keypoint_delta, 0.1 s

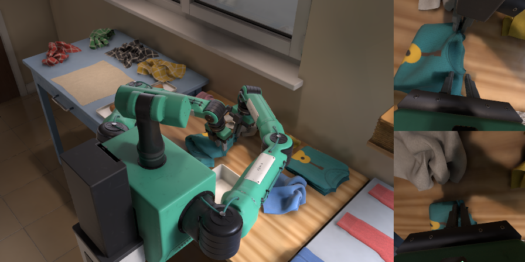R 174 1065 1325, -22 98 -2, 68 14 -72, 7. L 102 1058 1232, 17 97 16, 68 0 -73, 28. Base. Camera 1114, 0 62 78, 100 0 0

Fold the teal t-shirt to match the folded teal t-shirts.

R501501500504501496498499503 L503502501501499501501500501
